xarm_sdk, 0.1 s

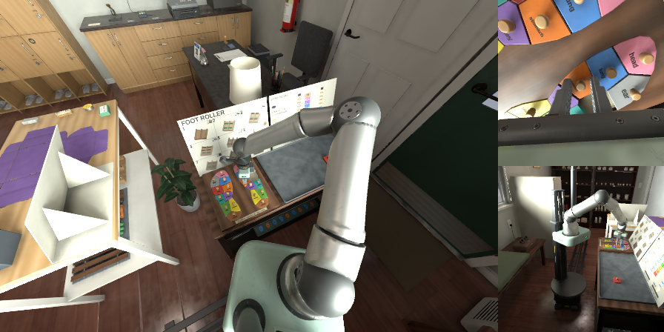R 420 255 42, 0 -1 -100, 98 21 0, 25. Base. Head 10 54. Camera 5 162 733, 58 10 -81, 17 -99 0
arm.set_servo_cartesian([419.9, 255.3, 42.0, -179.8, 0.4, 101.9])
arm.set_gripper_position(196)
base.move(0.0, 0.0, 0.0)
head.move(9.7, 54.0)

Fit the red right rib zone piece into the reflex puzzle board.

arm.set_servo_cartesian([419.9, 255.3, 51.0, -179.9, 0.5, 102.0])
base.move(-0.1, 0.2, 0.0)
